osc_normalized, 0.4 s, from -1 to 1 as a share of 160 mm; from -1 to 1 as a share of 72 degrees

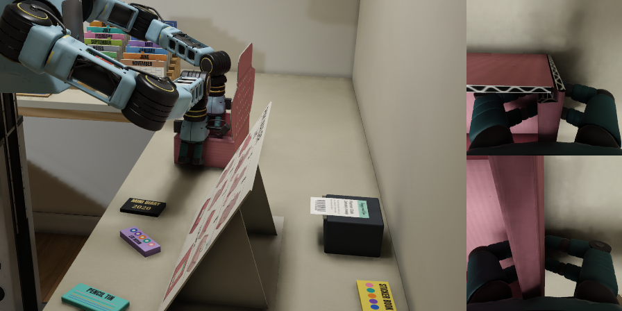R 394 34 1, -1 0 -100, -21 -98 0, 3, tips 19 -14 106, 19 6 105, -19 6 106, -19 -13 106. L 442 262 -6, 0 -1 -100, 19 98 -1, 3, tips 19 11 108, 19 -9 107, -19 -9 106, -19 10 108. Base. Camera 451 -1452 655, 3 92 -39, 100 -2 3

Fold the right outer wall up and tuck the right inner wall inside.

[-0.001, 0.003, -0.044, 0.000, 0.000, 0.000, 1.00, 0.000, -0.039, 0.032, 0.000, 0.059, 0.052, 0.000, 0.053, 0.052, 0.000, -0.052, 0.046, 0.000, 0.000, 0.000, 0.000, 0.000, 0.000, 1.00, 0.000, 0.000, 0.000, 0.000, 0.000, 0.000, 0.000, 0.000, 0.000, 0.000, 0.000, 0.000, 0.000, 0.000, 0.000]
